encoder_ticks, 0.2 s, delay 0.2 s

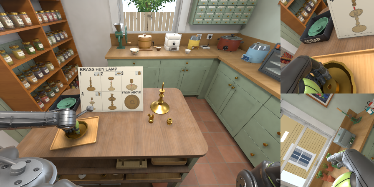R joints 54 -1 -6 138 -63 -100 90, 407 -359 1356, 93 -36 10, -34 -93 -12, 96, tips 15 -12 123, 21 106 124, 4 106 125, -13 107 122, -28 104 102. L joints 52 102 -88 125 35 -71 119, 274 532 885, 0 0 -100, -29 -96 0, 26, tips 15 -26 123, 21 -68 125, 4 -66 125, -12 -63 122, -27 -65 110. Torso joints 456. Base. Head 27 38. Camera 98 40 1439, 70 36 -61, 45 -89 0
2667,2039,1976,3621,1328,915,3073,96,15,-12,123,21,106,124,4,106,125,-13,107,122,-28,104,102,2643,3207,1044,3474,2447,1246,3405,26,15,-26,123,21,-68,125,4,-66,125,-12,-63,122,-27,-65,110,456,0,0,2048,2355,2477

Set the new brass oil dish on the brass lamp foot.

2667,2040,1979,3622,1330,915,3072,96,15,-12,123,21,106,124,4,106,125,-13,107,122,-28,104,102,2647,3215,1055,3485,2457,1233,3395,11,17,-51,116,20,-54,121,5,-57,122,-12,-62,122,-27,-64,109,456,0,0,2048,2354,2479
